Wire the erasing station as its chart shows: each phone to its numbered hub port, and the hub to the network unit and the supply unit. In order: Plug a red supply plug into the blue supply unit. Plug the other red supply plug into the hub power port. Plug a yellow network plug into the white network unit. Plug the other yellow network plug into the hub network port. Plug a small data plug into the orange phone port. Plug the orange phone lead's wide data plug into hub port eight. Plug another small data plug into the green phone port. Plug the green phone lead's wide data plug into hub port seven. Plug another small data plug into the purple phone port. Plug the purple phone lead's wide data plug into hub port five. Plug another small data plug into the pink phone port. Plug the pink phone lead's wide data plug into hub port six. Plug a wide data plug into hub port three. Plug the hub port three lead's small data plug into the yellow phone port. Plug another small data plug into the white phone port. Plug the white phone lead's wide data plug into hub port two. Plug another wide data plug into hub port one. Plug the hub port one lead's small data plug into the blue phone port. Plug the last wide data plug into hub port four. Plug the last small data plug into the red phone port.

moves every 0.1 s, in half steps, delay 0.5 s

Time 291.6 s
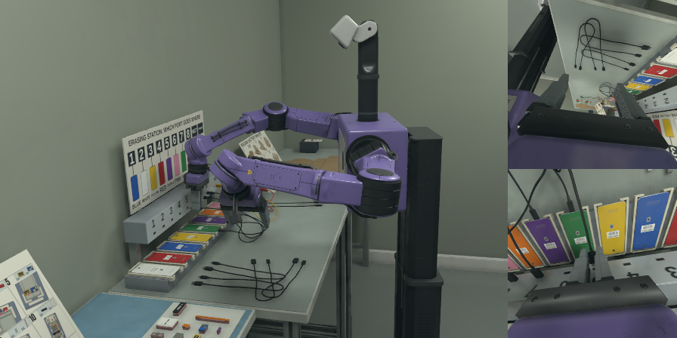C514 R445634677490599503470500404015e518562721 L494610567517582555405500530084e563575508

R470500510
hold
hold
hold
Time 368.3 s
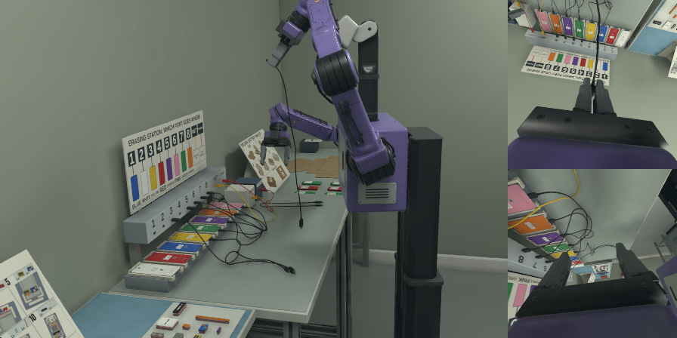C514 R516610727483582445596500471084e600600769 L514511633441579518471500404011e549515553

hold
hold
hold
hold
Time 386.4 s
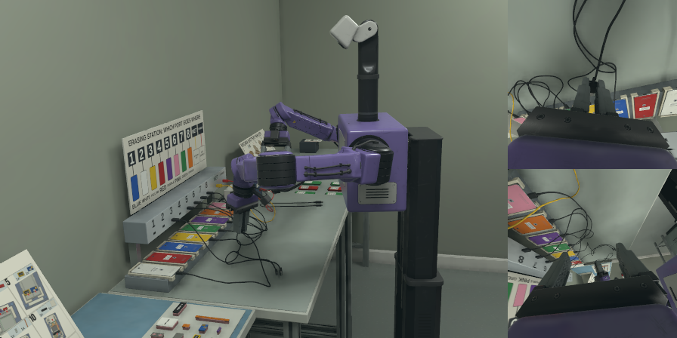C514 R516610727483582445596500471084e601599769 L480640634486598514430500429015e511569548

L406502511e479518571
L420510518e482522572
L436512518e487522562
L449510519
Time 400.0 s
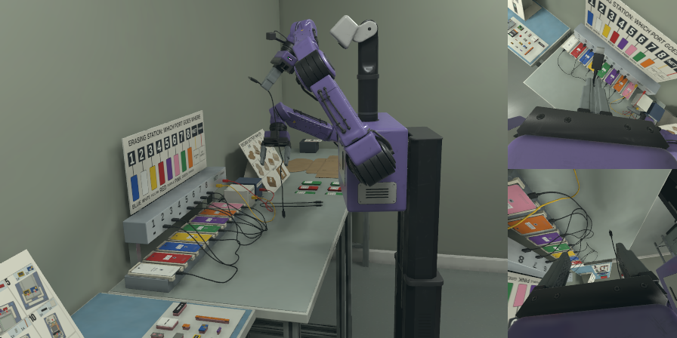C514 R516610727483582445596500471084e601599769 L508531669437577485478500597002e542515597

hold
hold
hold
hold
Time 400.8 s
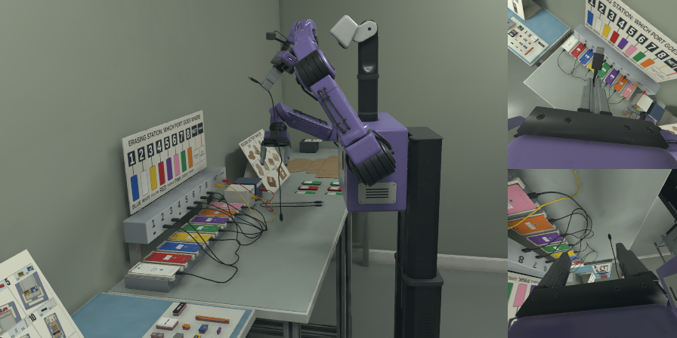C514 R516610727483582445596500471084e601599769 L508531669437577485478500597002e542515597

hold
hold
hold
hold
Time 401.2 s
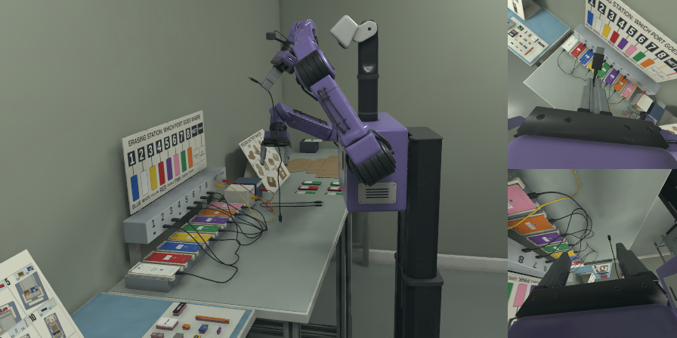C514 R516610727483582445596500471084e601599769 L508531669437577485478500597002e542515597

hold
hold
hold
hold
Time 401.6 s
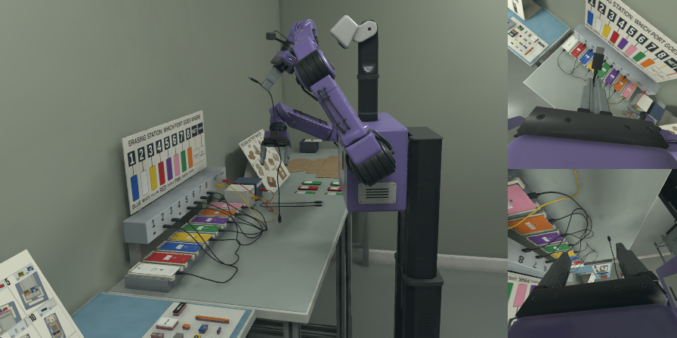C514 R516610727483582445596500471084e601599769 L508531669437577485478500597002e542515597

hold
hold
hold
hold
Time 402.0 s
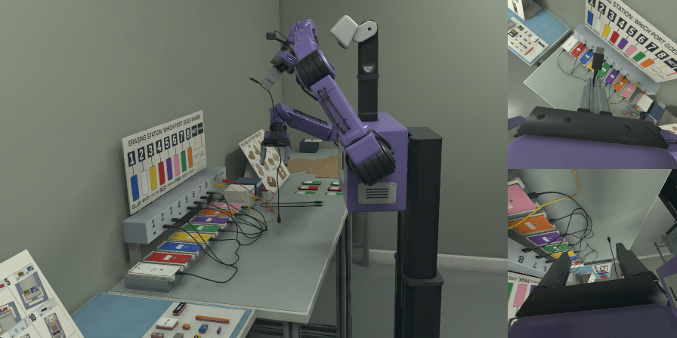C514 R516610727483582445596500471084e601599769 L508531669437577485478500597002e542515597

hold
hold
hold
hold
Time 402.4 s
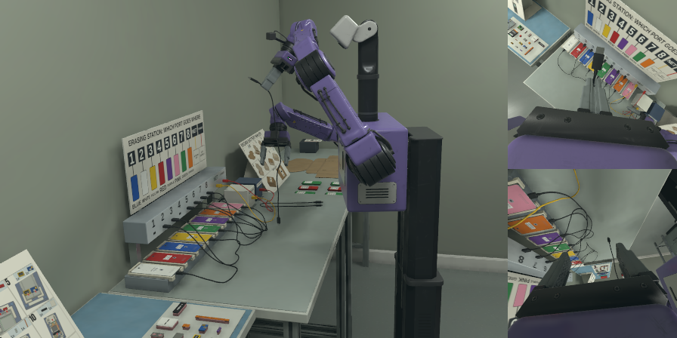C514 R516610727483582445596500471084e601599769 L508531669437577485478500597002e542515597

hold
hold
hold
hold
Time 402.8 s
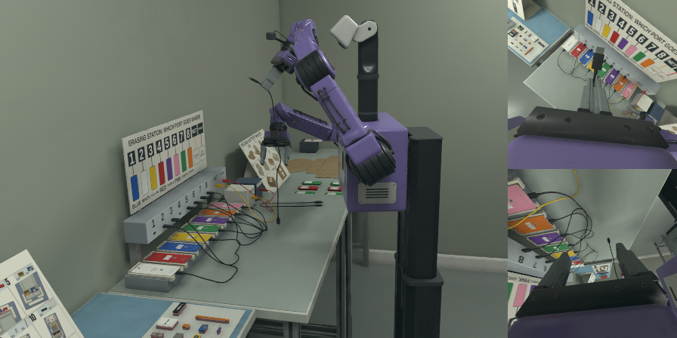C514 R516610727483582445596500471084e601599769 L508531669437577485478500597002e542515597

hold
hold
hold
hold
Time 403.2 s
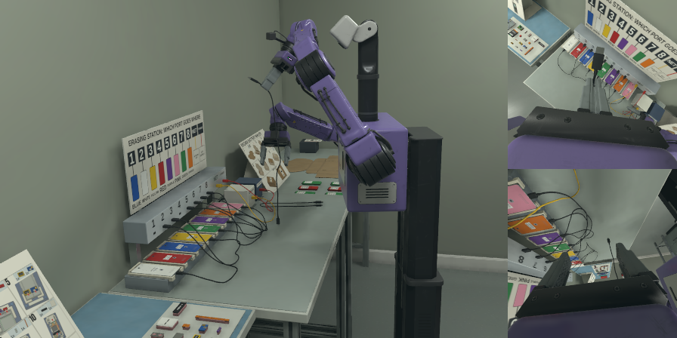C514 R516610727483582445596500471084e601599769 L508531669437577485478500597002e542515597

hold
hold
hold
L506512498
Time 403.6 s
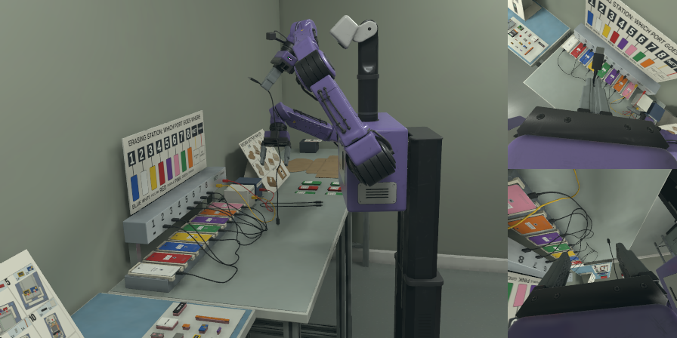C514 R516610727483582445596500471084e601599769 L508531669437577485478500597002e542515597

L510524497
L518540497500498500500
L522550496
L525558496500496500500
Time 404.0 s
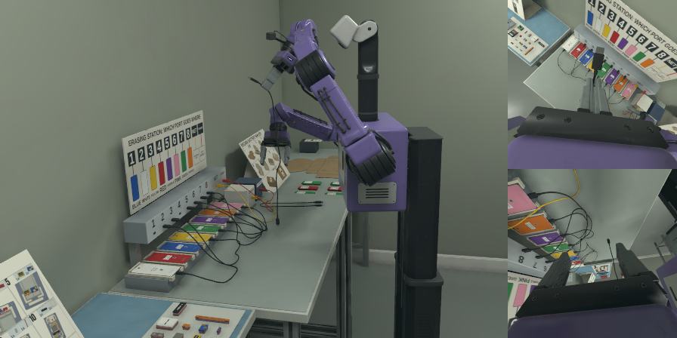C514 R516610727483582445596500471084e601599769 L508531669437577485478500597002e542515597

L525562496e488504491
L524564492500494497500e486506491
L524570485500494497500
L517580462502490493500
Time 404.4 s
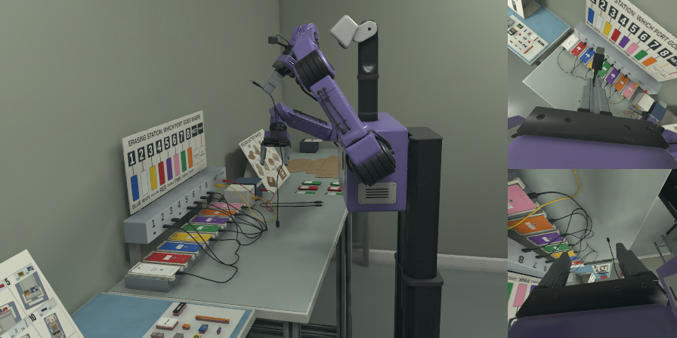C514 R516610727483582445596500471084e601599769 L510535668437576485477500597002e541515596

L509592436503486488500
L503600415505482484500
L499604406506480481500e456524423
L498606404506478481500e455532421
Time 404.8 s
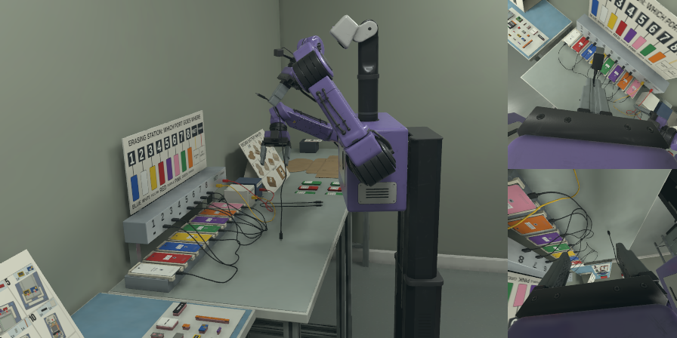C514 R516610727483582445596500471084e601599769 L514546667438577484475500597002e540516594

L499606406506478481500e455538421
R500500500 L498606408506478481500e458544419
L498608408508480481500e459552416
L496610408510480480500e458562411
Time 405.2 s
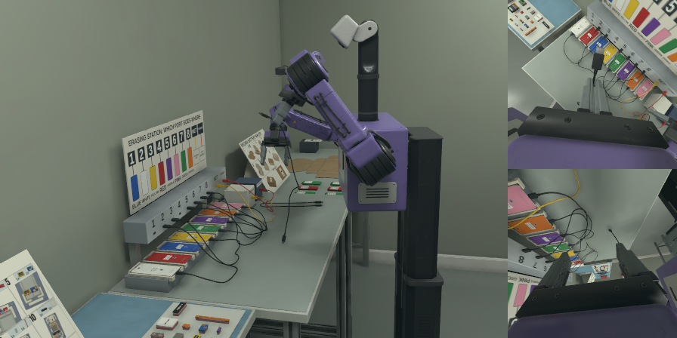C514 R516610727483582445596500471084e601599769 L516561658444580481468499595002e536517586

L493614408510482480500e463572408
L491616409510482480500e468582404
L491616412510484480500e475592401
L489614413513482480500e487598397
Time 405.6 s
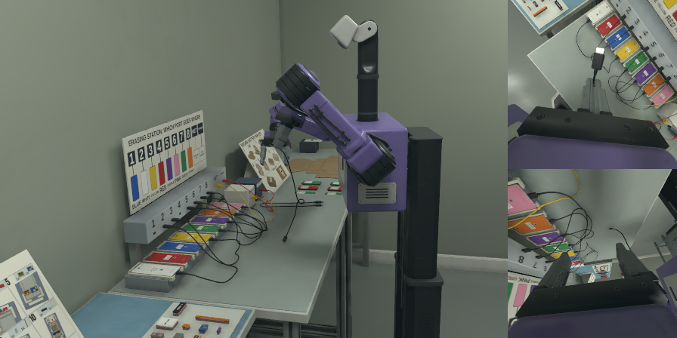C514 R516610727483582445596500471084e601600769 L515578642455587479457500590002e528523573

L488614411511484482500e500602394
L487614410501484482500e506594412
L483614408488488481500e507580437
L480610410480494480500e506568455
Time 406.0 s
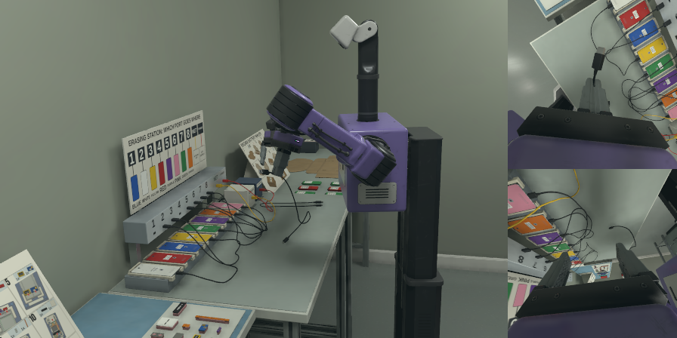C514 R516610727483582445596500471084e601600769 L514597627467592480447500585002e522534558

L476604413476502481500e505566466
L475598414474510479500
L475594414473518478500
L475590414472522476500
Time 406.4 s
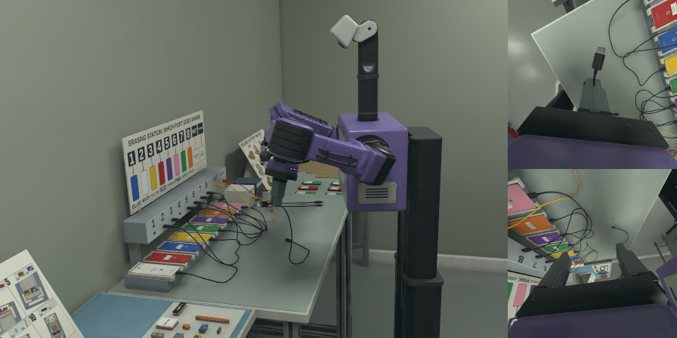C514 R516610727483582445596500471084e601599769 L512617612479596482440502580002e520551541

L478588418471526475500
L477582427471530472500e492550503
L476578438470532470500
L472570453469536469500
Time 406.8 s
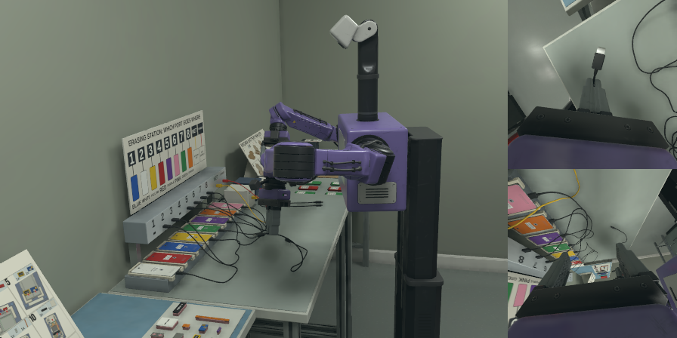C514 R516610727483582445596500471084e601599769 L508634598491595469442520579002e521562534

L468562464467536467500
L466556475467534467500
L467550483470528470500
L474540489478520481500
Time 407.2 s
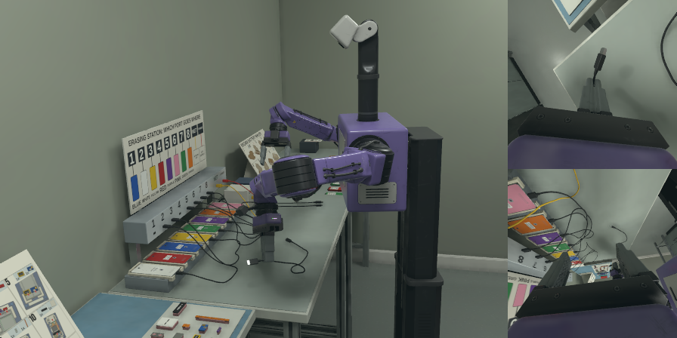C514 R516610727483582445596500471084e601599769 L504648585499589454459541581002e521570532

L484530495488510491500e488526521
L495518496
L499508498500500500512
L499502498500500500500
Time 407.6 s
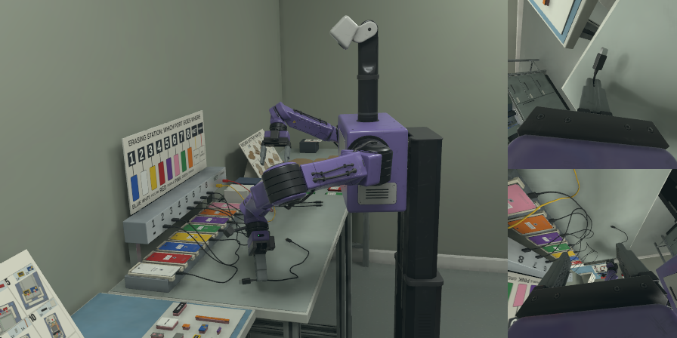C514 R516610727483582445596500471084e600600769 L499659578505578438485562577002e516576539

L498498501
L500484503
L499466506503500500500
L499444506514498502500
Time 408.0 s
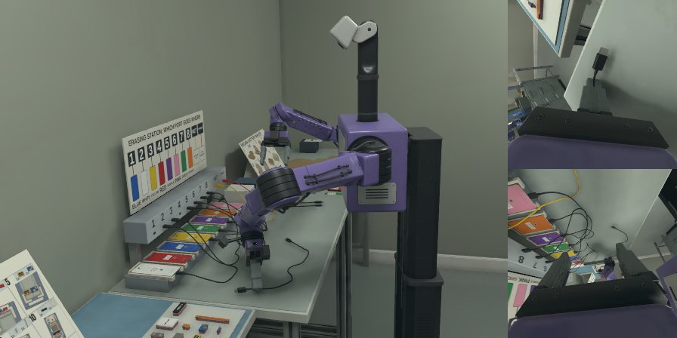C514 R516610727483582445596500471084e600600769 L496664577506573432494568573008e512581545

L501428502528492504540
L501416494538476507540e556460418
L502410486543456507540e573464404
L503414480548440507531
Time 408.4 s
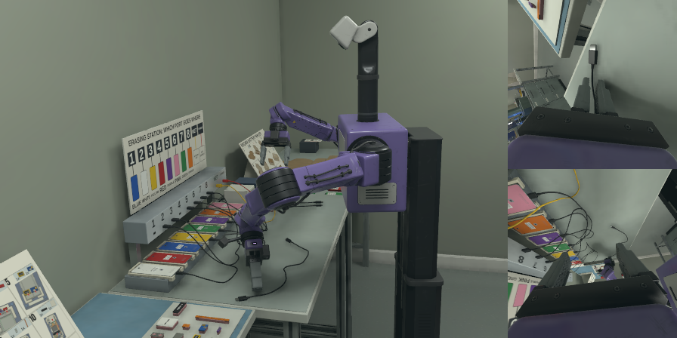C514 R516610727483582445596500471084e600600769 L496663578506573432494568573014e512581545

L502420476549432505500
L499424476551430501500
L499426476555430496500
L497426477558432494500
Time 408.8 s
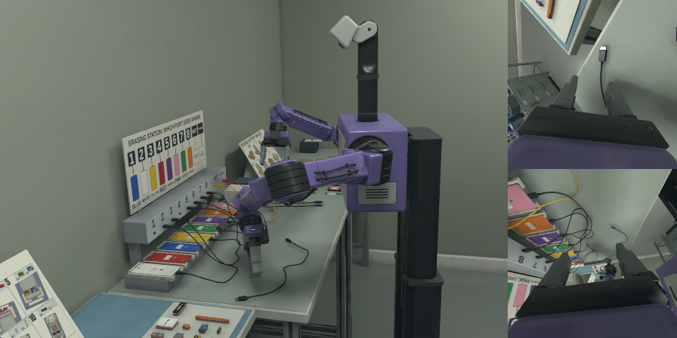C514 R516610727483582445596500471084e600600769 L496651578508583444487556582063e517574537

L496426478561434491500
L496426478563434490500
L493426478564436489500
L493424480554436489500
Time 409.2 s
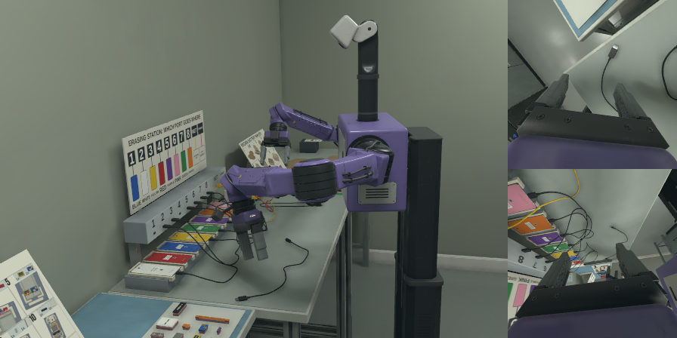C514 R516610727483582445596500471084e601600769 L496639574519594471458534584084e531570522

L491424482543438487500
L491432484530446487500
L492444489522456489500
L494464492512472493500
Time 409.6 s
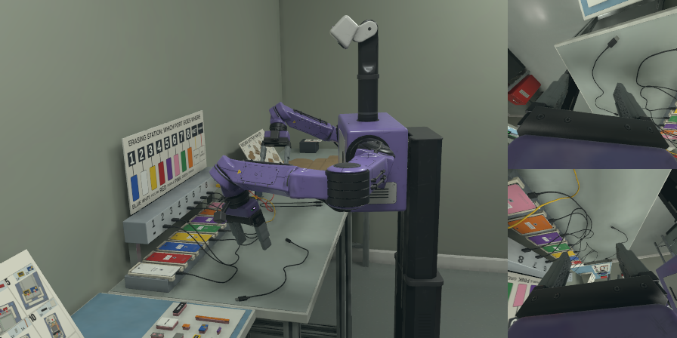C514 R516610727483582445596500471084e601600769 L496625570526595519425507566084e548572512

L498482497
hold
hold
hold
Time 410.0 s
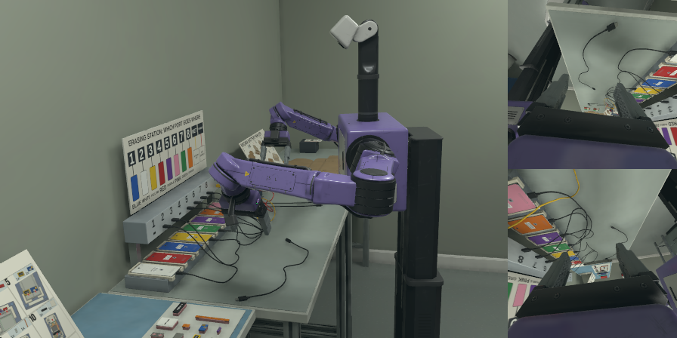C514 R516610727483582445596500471084e601599769 L494613567520585550407499538084e560575508

L497510502498484501460
L492522506494466502460
L489536508490444503477
L484544509486428501500
L484550509484418499500
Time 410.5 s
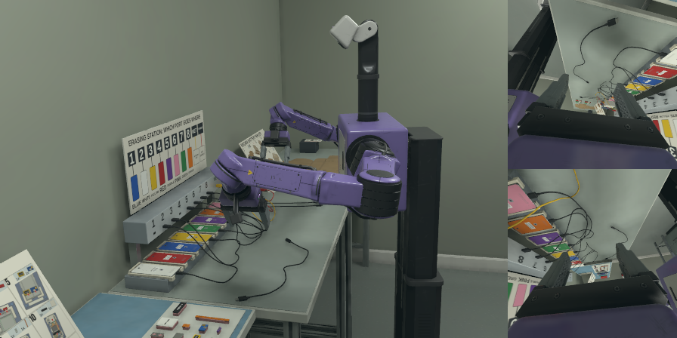C514 R516610727483582445596500471084e601599769 L494610567517582555404500529084e563575508

L483552508483414498500
L483552508485412496500
L485552506485412494500
L488552507487412492500
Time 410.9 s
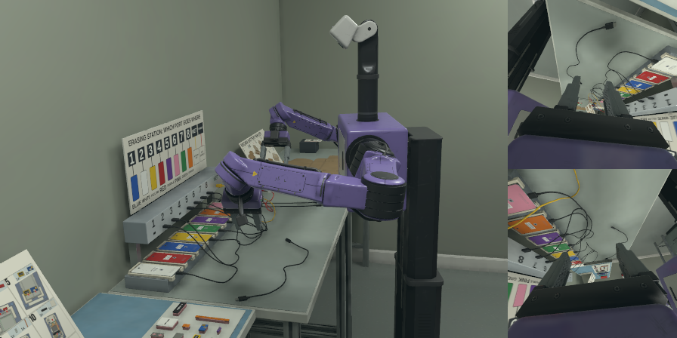C514 R516610727483582445596500471084e601599769 L493613567508584554401500514042e566577507

L489552506486412491500
L491552504487412490500
L491552504489410488500
L494552505492410486500
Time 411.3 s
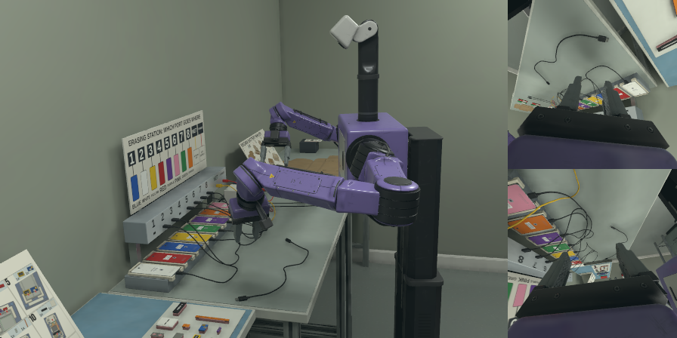C514 R516610727483582445596500471084e601599769 L490622569485589544406500467040e572580506

L495554506494410485500
L495552506496412485500
L498554507496412485500
L498558507499416486500e426496521
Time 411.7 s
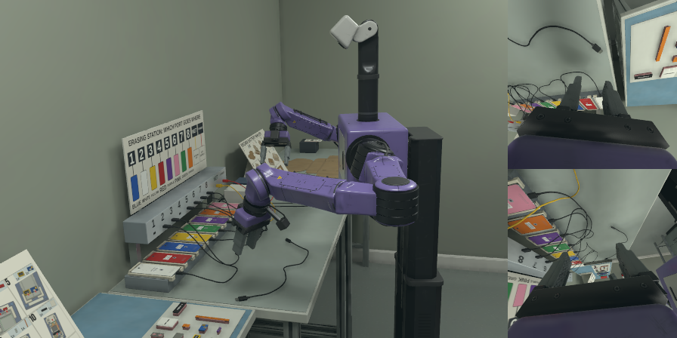C514 R516610727483582445596500471084e601599769 L488630570472593525433500425040e571579506

Re497502500 L500564507499424486500e434502522
L499562506500448490500
L500554503501472494500
L500536500
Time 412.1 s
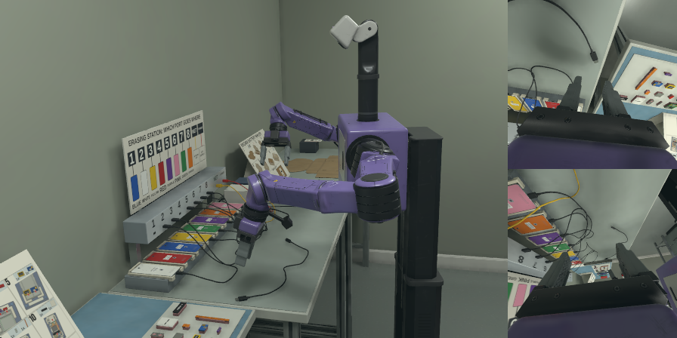C514 R516610727483582445596500471084e601599769 L487638570471595509472500404040e561577508

hold
hold
hold
hold
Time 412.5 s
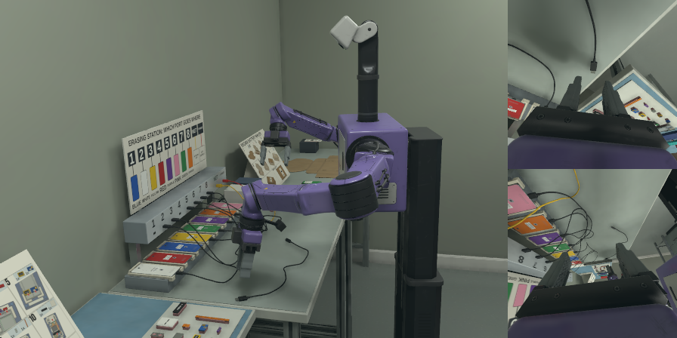C514 R516610727483582445596500471084e600600769 L486649572479598495522499402040e550577511

L502520499500500500492
L503542498500498500500
L504560499
L502562499
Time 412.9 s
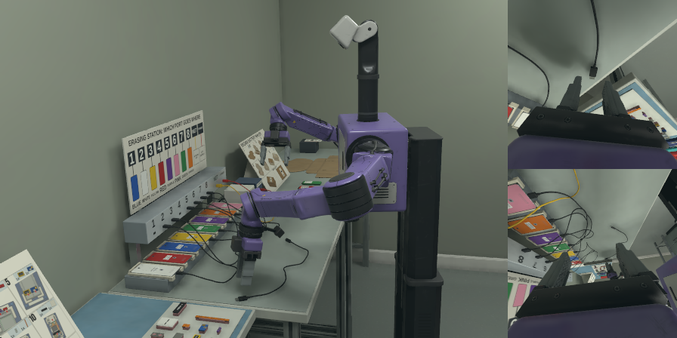C514 R516610727483582445596500471084e600600769 L486654572480598494526500403040e548577512

L503552500
L502538499
hold
hold
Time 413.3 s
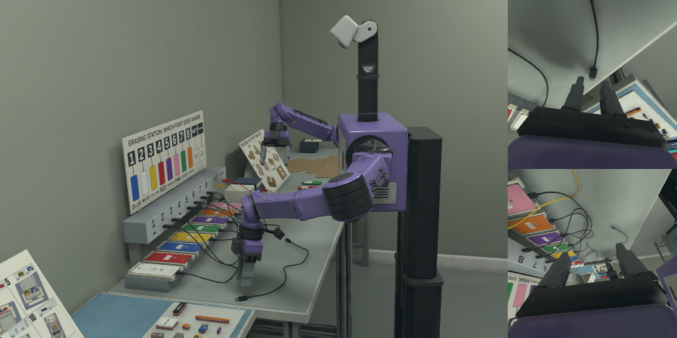C514 R516610727483582445596500471084e600600769 L486655572480598494526500403032e548578512

L500502500
L500502500501498502468
hold
L500500500
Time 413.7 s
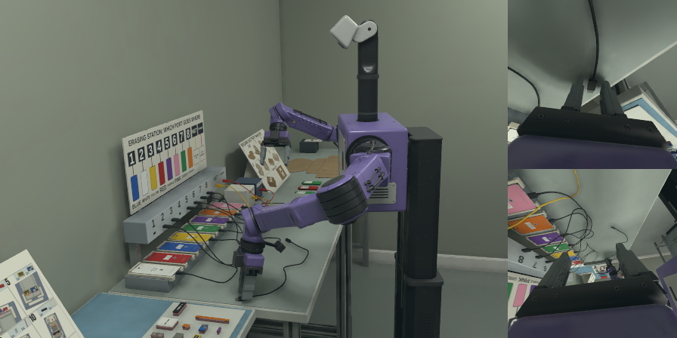C514 R516610727483582445596500471084e600600769 L487666571480598494527500404032e545580513

L500500500500500500500
hold
hold
L498482501
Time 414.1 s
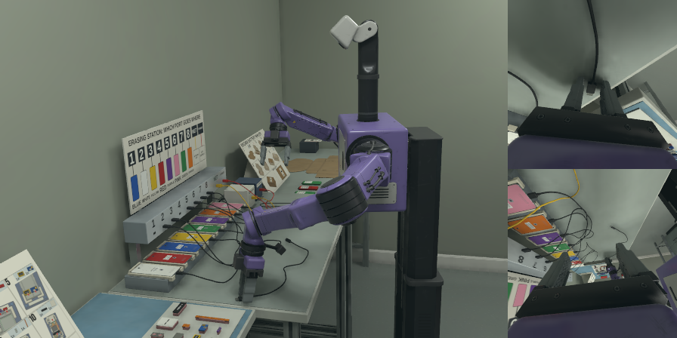C514 R516610727483582445596500471084e600600769 L487667571480598494527500404023e545580513

L492464503
L481438512500504500500
L468424527500510500500
L443422551500520500500e451482525
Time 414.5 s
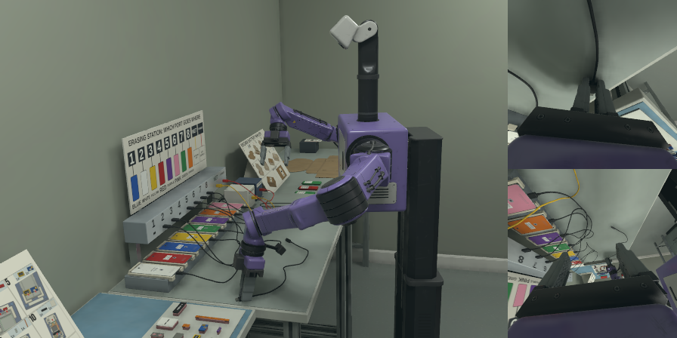C514 R516610727483582445596500471084e600600769 L487667571480598495528500404015e545580513

L423428574499530498500e426482541
L408438590499536498500
L402440596500538500500
L401440598501540502500
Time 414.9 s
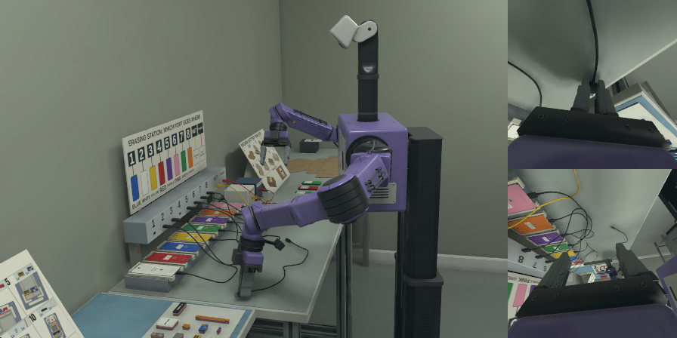C514 R516610727483582445596500471084e600600769 L486662572480598495527500404015e546579513

L402438596501540502500
L402438596501540502500e426486584
L401440595501538502500e430488590
L402448589501534502500e437496593
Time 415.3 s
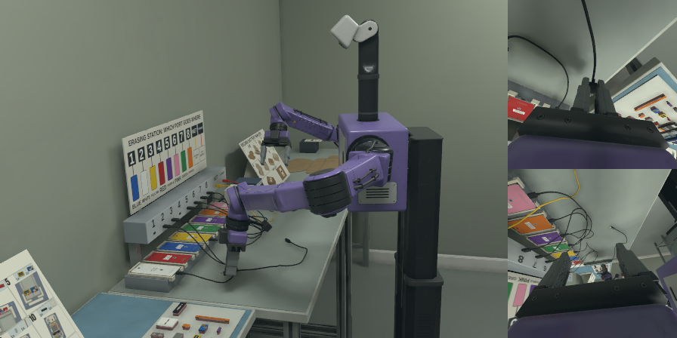C514 R516610727483582445596500471084e600600769 L475650582480598497513500401015e535575519

L404458578501530502500e446500591
L409476562500520503500
L417490546500512503500
L424502532500506503500
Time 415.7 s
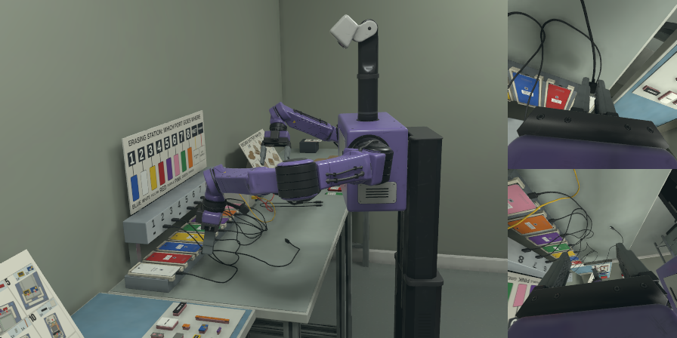C514 R516610727483582445596500471084e600600769 L459640598480598502491500400015e521571532

L430508523
L439510516
L448510511
L463508508
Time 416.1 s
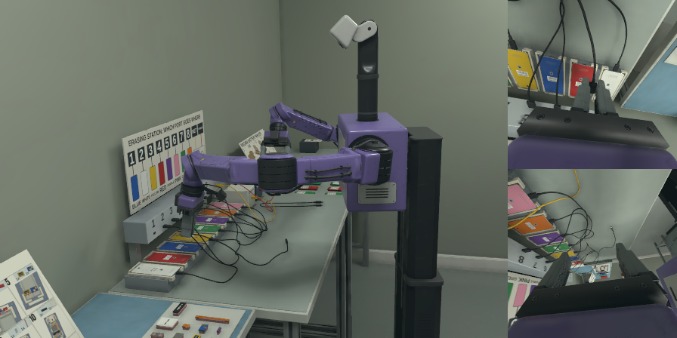C514 R516610727483582445596500471084e600600769 L443632612481598505473500404015e511571548

L472504503e495516526
L480502503e495512524
L480500503
L478502504
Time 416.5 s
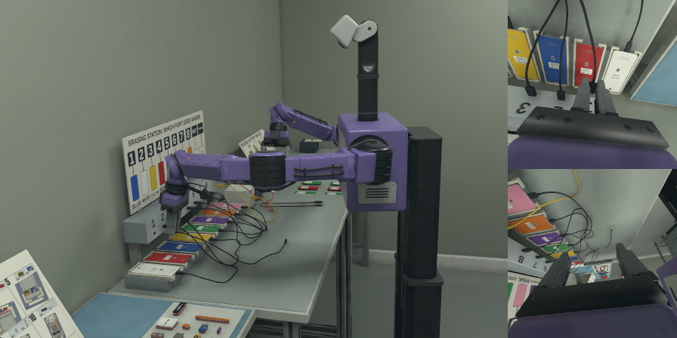C514 R516610727483582445596500471084e600600769 L431633617481598506470500405015e506573560

L478498507
L475500507501500502500
L473500508
L476500508
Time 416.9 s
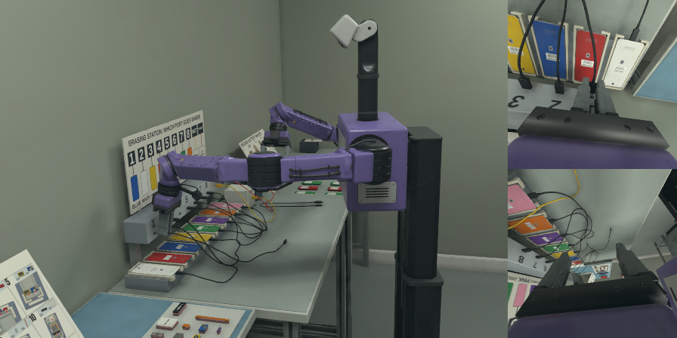C514 R516610727483582445596500471084e600600769 L426634618480598506470500405015e505575566

hold
hold
hold
L485500506
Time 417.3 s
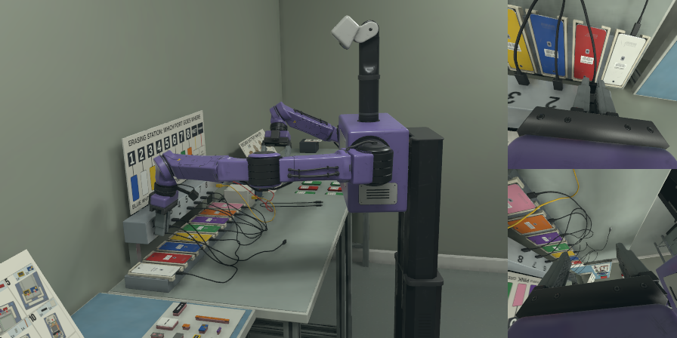C514 R516610727483582445596501471084e600600769 L423634619481598505470500404015e504575572

L484500505
hold
hold
L491500504
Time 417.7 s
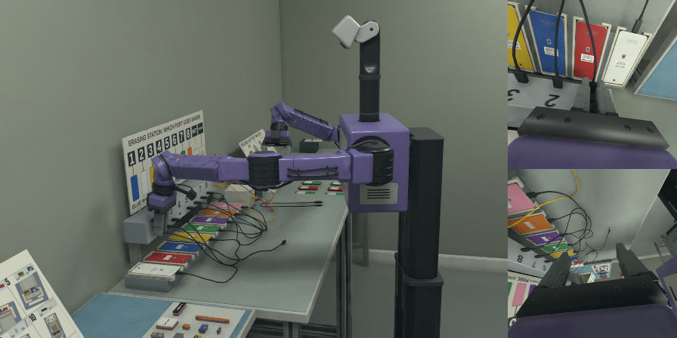C514 R517610727483582445596501471084e600600769 L422634619482598506470500405015e504576574

L498502501501500504511
hold
L504502499501500502500
L505492496
L508482494501500502514
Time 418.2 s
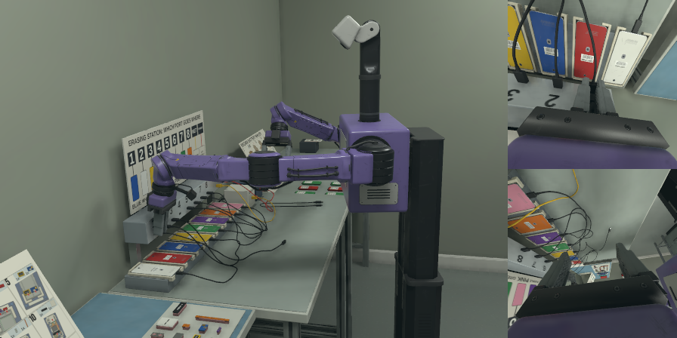C514 R517610727483582445596501471084e600600769 L422634619482598505470500405015e504576575

R500498497 L511472494500502500500
L522464493500508500500
R498500501 L558464487499528496500e516486425
L600472482498548494500
